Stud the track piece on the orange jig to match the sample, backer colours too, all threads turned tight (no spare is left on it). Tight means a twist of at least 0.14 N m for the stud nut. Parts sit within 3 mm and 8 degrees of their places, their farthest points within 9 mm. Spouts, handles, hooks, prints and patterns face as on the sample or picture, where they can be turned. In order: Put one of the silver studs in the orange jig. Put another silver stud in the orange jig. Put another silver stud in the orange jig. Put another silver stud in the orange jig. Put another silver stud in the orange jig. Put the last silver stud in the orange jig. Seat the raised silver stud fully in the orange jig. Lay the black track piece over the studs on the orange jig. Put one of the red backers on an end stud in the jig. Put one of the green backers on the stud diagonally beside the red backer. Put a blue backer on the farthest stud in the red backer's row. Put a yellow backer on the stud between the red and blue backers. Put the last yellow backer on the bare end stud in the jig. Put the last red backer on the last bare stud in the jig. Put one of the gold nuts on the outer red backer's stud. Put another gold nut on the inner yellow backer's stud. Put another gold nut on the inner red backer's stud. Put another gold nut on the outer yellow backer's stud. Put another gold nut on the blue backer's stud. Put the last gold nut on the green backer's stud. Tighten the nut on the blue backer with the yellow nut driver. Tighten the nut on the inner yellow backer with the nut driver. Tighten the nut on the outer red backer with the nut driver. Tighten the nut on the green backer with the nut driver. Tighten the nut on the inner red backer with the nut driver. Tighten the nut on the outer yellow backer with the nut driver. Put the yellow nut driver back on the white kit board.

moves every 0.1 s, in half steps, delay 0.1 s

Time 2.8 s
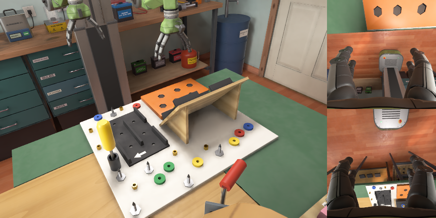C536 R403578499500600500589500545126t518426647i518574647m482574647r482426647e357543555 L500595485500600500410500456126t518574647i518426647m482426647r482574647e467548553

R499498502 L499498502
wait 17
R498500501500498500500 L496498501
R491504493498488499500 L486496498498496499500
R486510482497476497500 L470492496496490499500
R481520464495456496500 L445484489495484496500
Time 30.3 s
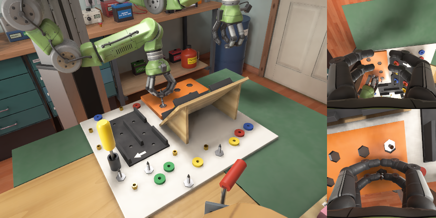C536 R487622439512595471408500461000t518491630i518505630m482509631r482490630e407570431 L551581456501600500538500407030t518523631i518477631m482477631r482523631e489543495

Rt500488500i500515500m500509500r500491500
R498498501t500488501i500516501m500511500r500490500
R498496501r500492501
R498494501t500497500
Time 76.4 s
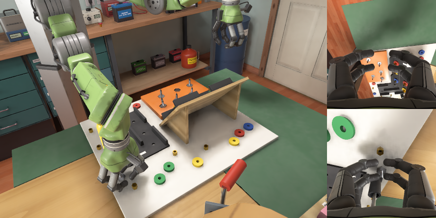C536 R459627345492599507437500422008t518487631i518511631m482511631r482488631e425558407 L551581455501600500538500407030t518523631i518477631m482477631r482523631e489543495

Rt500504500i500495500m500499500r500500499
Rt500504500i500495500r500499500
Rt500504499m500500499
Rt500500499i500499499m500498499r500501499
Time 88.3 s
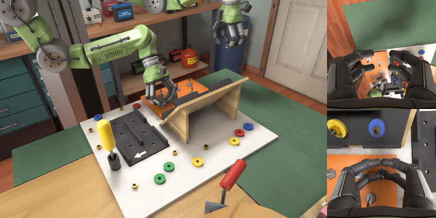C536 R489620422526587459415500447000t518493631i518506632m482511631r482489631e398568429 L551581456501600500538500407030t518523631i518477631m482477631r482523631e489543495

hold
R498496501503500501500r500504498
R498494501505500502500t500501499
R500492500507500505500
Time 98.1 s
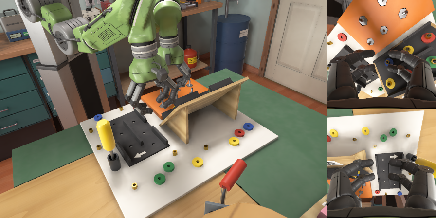C536 R482588368506599491412501452030t518477631i518523630m482523630r482477630e423551421 L494601420500600500599500487027t518522631i518478630m482478630r482522630e461562486

R430500420492502498500 L411532447500452500500
R428504424491502496500 L411532447498450501500
R424508426488502495500 L411530447497450499500
R420512430488502495500 L412532449497452499500
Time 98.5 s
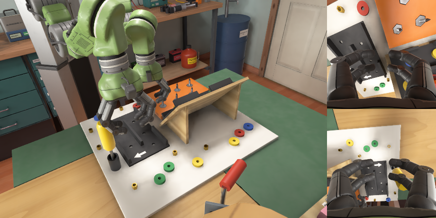C536 R467588350508599486412501453030t518477631i518523630m482523630r482477630e420551418 L475609407500600501598500522027t518522631i518478630m482478630r482522630e454562480

R417512434488502495500 L423536456498458501500
R415512438486502496500 L439538465498466501500
R412514441486504496500 L465536478498480501500
R412514446488504495500 L486530492
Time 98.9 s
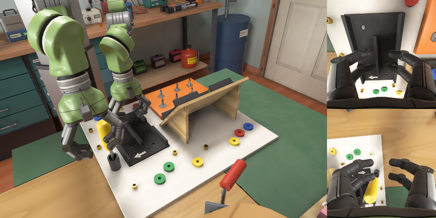C536 R450591335512597478411501454030t518477631i518523630m482523630r482477630e416554417 L459616397500600501587499550027t518522631i518478630m482478630r482522630e448559473

R418512452491502496500 L497518502498498501500
R429510459492502498500
R449508471493502499500
R470504483495502498500
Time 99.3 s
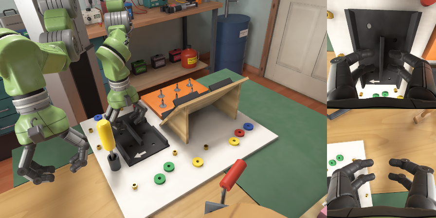C536 R433594324515595472411501455030t518477631i518523630m482523630r482477630e413556415 L457621396500600501585500553027t518522631i518478630m482478630r482522630e448559473

R484502493
R493500499
R497498502498500501500
hold
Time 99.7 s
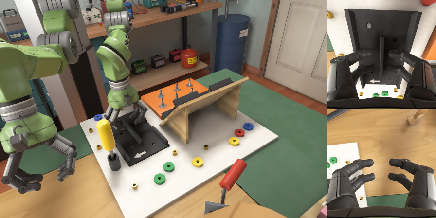C536 R429595321515594470410501456030t518477631i518523630m482523630r482477630e412557414 L457621396500600500585500553027t518522631i518478630m482478630r482522630e448559473

hold
R499498503 L499498503
hold
hold
R500498504
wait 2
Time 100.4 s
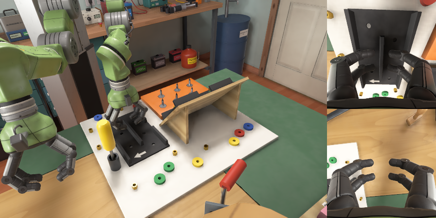C536 R429595321515594470410500456030t518477631i518523630m482523630r482477630e412557414 L457621396500600500585500553027t518522631i518478630m482478630r482522630e448559473

hold
L497510504t500494499i500505500m500505500r500495500
L496520505t500494499
L496528505497500499500t500495500
L497530504t500497500i500505500m500505500r500495500
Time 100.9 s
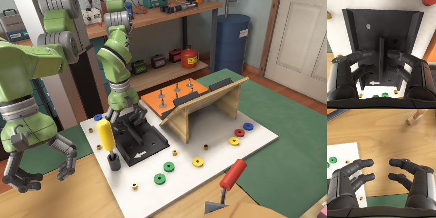C536 R429595321515594469410500456030t518477631i518523630m482523630r482477630e412557414 L457623396500600501585500553020t518517630i518482630m482482630r482518630e448559473

L497524504i500505500m500505500r500495500
L499512503500500500500t500498500
L499504503t500497500i500505500m500505500r500495500
Lt500497500i500505500m500505500r500501500
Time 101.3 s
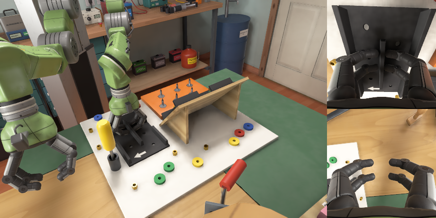C536 R429595321515594469410500456030t518477631i518523630m482523630r482477630e412557414 L456628396500600500585500553012t518514630i518487630m482487630r482513630e447559473

Lt500496500i500505500m500505500r500501500
L498500501t500499499i500503498m500503498r500496498
Lt500493495i500511492m500512492r500486492
L499498503t500487491i500519486m500519486r500478486
L499484503t500485490i500521484m500521484r500476484
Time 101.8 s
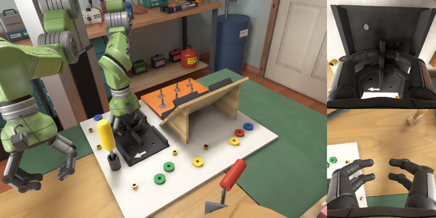C536 R429595321515594469410500456030t518477631i518523630m482523630r482477630e412557414 L456628396500600500585500553006t518512630i518490630m482490630r482513630e447559473

L499468503t500486490
L499452503
L497442502500498500500
L484434509500492500500
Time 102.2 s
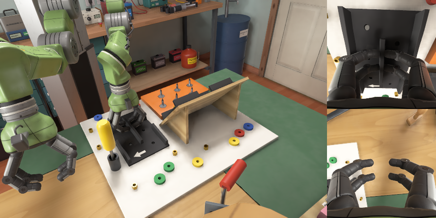C536 R429595321515594470410500456030t518477631i518523630m482523630r482477630e412557414 L456623397500600500585500553006t518512630i518490630m482490630r482512630e447560474

L470428519500484500500
L460436531500474500500
L458446540499468498500
L468456545500464500500
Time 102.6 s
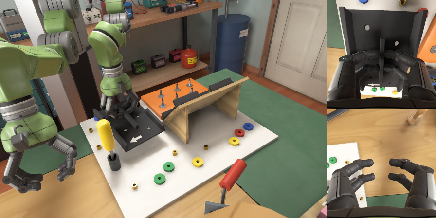C536 R429595321515594470410500456030t518477631i518523630m482523630r482477630e412557414 L452610400500600500578501562006t518512630i518490630m482490630r482512630e445561476

L483464548500462500500
L502470549500462500500
L518476549500462500500
L530480550503462501500
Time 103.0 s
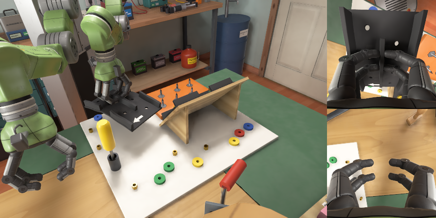C536 R429595321515594470410500456030t518477631i518523630m482523630r482477630e412557414 L448603409500600499559501581006t518512630i518490630m482490630r482512630e444565483

L536484548502462499500
L541486546502462499500
L543488545502462499500
L547490543500462500500
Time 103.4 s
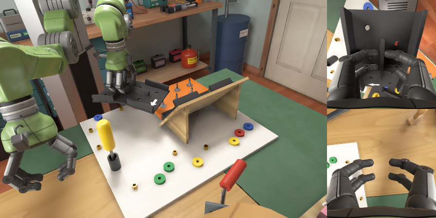C536 R429595321515594470410500456030t518477631i518523630m482523630r482477630e412557414 L455599419500600500535501594006t518512630i518490630m482490630r482512630e446565491

L550494541500462500500
L554496539502462499500
L556500535501464497500
L560504533501464497500
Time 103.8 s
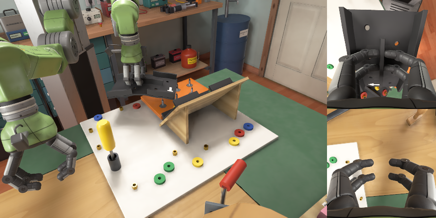C536 R429595321515594470410500456030t518477631i518523630m482523630r482477630e412557414 L466598427499600500508500600006t518512630i518490630m482490630r482512630e449564497

L563508531499462498500
L565508530500462500500
L564508528500464500500
L562510529501464497500
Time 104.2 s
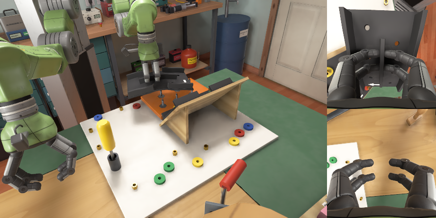C536 R429595321515594470410500456030t518477631i518523630m482523630r482477630e412557414 L479600434499600499481500598006t518512630i518490630m482490630r482512630e452566500

L560510530501464497500
L554514527501466497500
L545520523499472498500
L528522517499482498500
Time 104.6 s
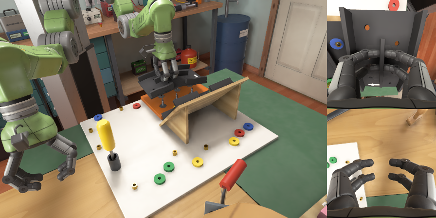C536 R429595321515594470410500456030t518477631i518523630m482523630r482477630e412557414 L492603439499600500456500590006t518512630i518490630m482490630r482512630e456568502

L512522509
L502514503502498499500
Le495474507
hold
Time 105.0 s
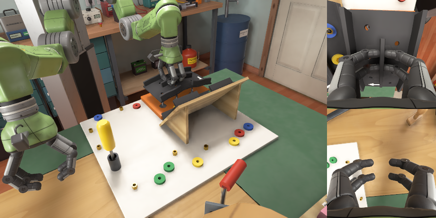C536 R429595321515594469410500456030t518477631i518523630m482523630r482477630e412557414 L496608441500600500449500586006t518512630i518490630m482490630r482512630e457570503

Le494472510
Le494472510
L499498503
hold
L499498503i500521485m500522483
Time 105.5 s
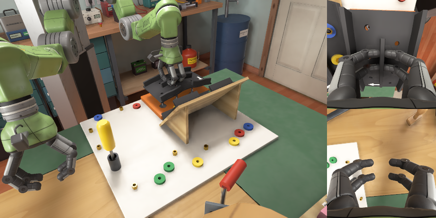C536 R429595321515594469410500456030t518477631i518523630m482523630r482477630e412557414 L496608441500600500449500586006t518512630i518490630m482490630r482512630e457570503

L498508501
L498518501
L499524503
L499526503499500498500
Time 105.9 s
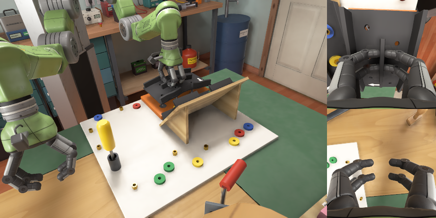C536 R429595321515594470410500456030t518477631i518523630m482523630r482477630e412557414 L496611441500600500449500586006t518512630i518490630m482490630r482512630e456571503

L497524504
L497518504
L499514503
L498516501
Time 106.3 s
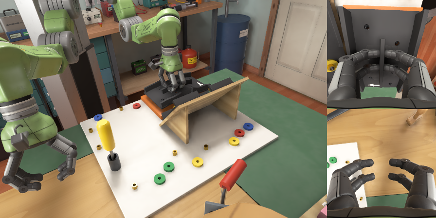C536 R429595321515594469410500456030t518477631i518523630m482523630r482477630e412557414 L496616441500600500449500586006t518512630i518490630m482490630r482512630e455572504

L499520503
L497522504
L499520503
L499520503
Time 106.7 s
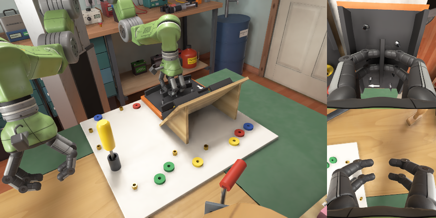C536 R429595321515594470410500456030t518477631i518523630m482523630r482477630e412557414 L496621441500600500449500586006t518512630i518490630m482490630r482512630e455573505

hold
hold
hold
Lt500493496i500512493m500513492r500487493
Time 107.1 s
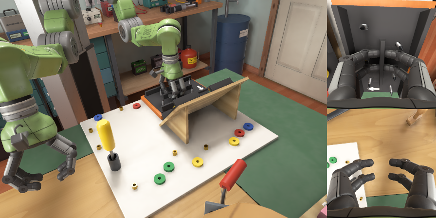C536 R429595321515594470410500456030t518477631i518523630m482523630r482477630e412557414 L496623441500600500449500586006t518512630i518490630m482490630r482512630e455573505

Lt500501500i500501500m500501500r500499500
Li500499500m500499500r500501500
L499496503t500502500i500498500m500498500r500502500
Lt500502500i500498500m500498500r500502500
L499494503t500503500i500497500m500497500r500503500
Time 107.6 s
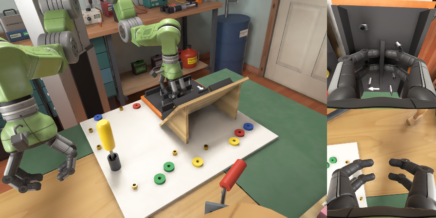C536 R429595321515594470410500456030t518477631i518523630m482523630r482477630e412557414 L496623441500600500449500586009t518513630i518489631m482489631r482513631e455573505

L497484504t500508500i500491500m500491500r500508500
L497470502t500513500i500486500m500486500r500513500
L498454501t500513502i500485500m500485500r500513500
L496446500498502501500
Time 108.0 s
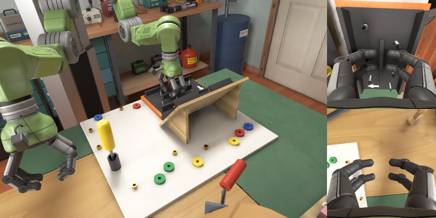C536 R429595321515594470410500456030t518477631i518523630m482523630r482477630e412557414 L496620441500600500449500586024t518521631i518481631m482481631r482520631e455573505

L480458497497506506500t500504501
L458480494495510512500
L432500490492514518500t500500499
L416510485489518525500t500499499
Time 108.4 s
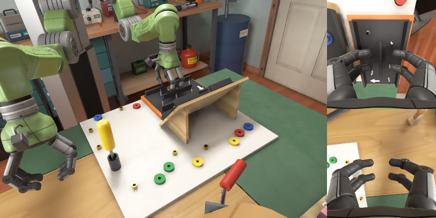C536 R429595321515594470410500456030t518477631i518523630m482523630r482477630e412557414 L492612440496600497452500588043t518530632i518471631m482471631r482529631e455572504

L406514484487522530500
L403516483487524530500
L403520483488524532500
L406526484490522531500
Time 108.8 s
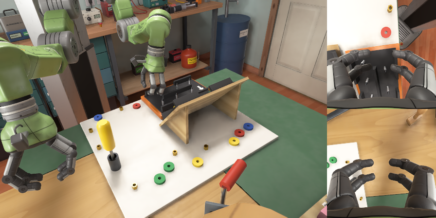C536 R429595321515594469410500456030t518477631i518523630m482523630r482477630e412557414 L473614436477597491466500594043t518529631i518471631m482470631r482529631e452573507

L421534485492518527500
L440538490494514522500
L466534496496508514500
L486528499
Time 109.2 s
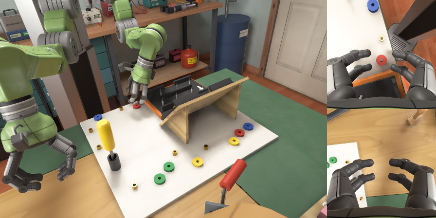C536 R429595321515594469410500456030t518477631i518523630m482523630r482477630e412557414 L456621433458590491479500598043t518529631i518471631m482470631r482529631e450575508

L497516502
L499506503
hold
hold
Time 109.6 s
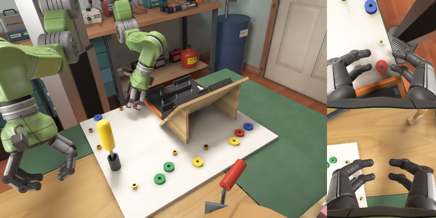C536 R429595321515594469410500456030t518477631i518523630m482523630r482477630e412557414 L454625432455589491480500598043t518529631i518471631m482470631r482529631e450575508

L499500503
hold
L499502503t500497500i500503500m500503500r500497500
L499508503t500491500i500509500m500509500r500491500
L499514503500502500500t500488500i500512500m500512500r500488500
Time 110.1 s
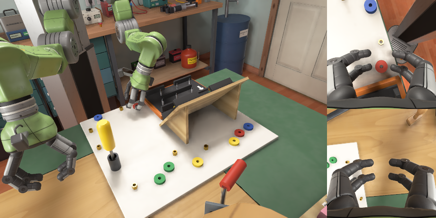C536 R429595321515594470410500456030t518477631i518523630m482523630r482477630e412557414 L454626432455589491480500598040t518528631i518472631m482472631r482528631e450575508

L499514503i500512500m500513500r500488500
L499510503t500493500i500505500m500506500r500495500
Lt500498499i500502499m500502499r500498499
Lt500506498i500502498m500505497r500495497
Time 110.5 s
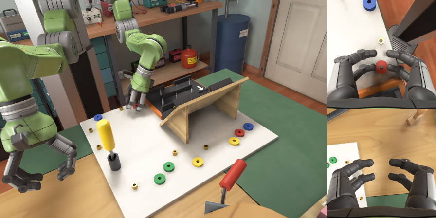C536 R429595321515594469410500456030t518477631i518523630m482523630r482477630e412557414 L454627432455589491481500598017t518516631i518483631m482480632r482521631e450575508

Lt500505498i500505497m500508496r500492496
hold
hold
Lr500492498
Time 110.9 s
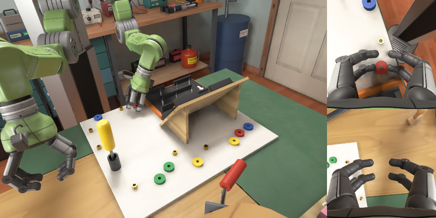C536 R429595321515594470410500456030t518477631i518523630m482523630r482477630e412557414 L454628432455589491481500598017t518520629i518488628m482480630r482520630e450575508

L499504503
L499502503
L500490504
L503474505
L513454511498508501500
L525446520500518500500
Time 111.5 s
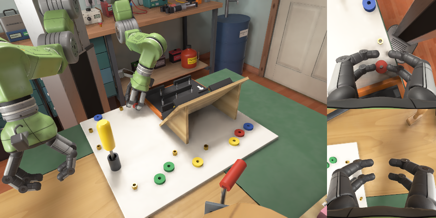C536 R429595321515594470410500456030t518477631i518523630m482523630r482477630e412557414 L454626433455589491481500598017t518520629i518488628m482481630r482520631e450575508

L533454523500522500500
L536470523500522500500
L536480523500522500500
L536484523500522500500
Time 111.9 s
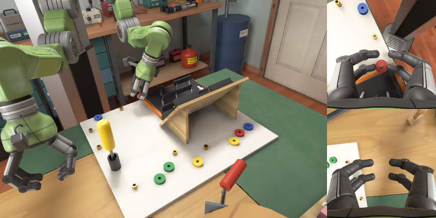C536 R429595321515594469410500456030t518477631i518523630m482523630r482477630e412557414 L461617437455589497495501600017t518520629i518488628m482481630r482520631e452573506

L543482528502524499500
L555480538502532499500
L566478544500538500500
L578480546499542498500
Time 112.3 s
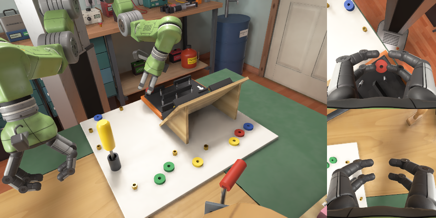C536 R429595321515594470410500456030t518477631i518523630m482523630r482477630e412557414 L470613443455589506513500599017t518520629i518488628m482481630r482520631e456564504

L586482548499544498500
L592486550499546498500
L594490549501548497500
L594492549501548497500
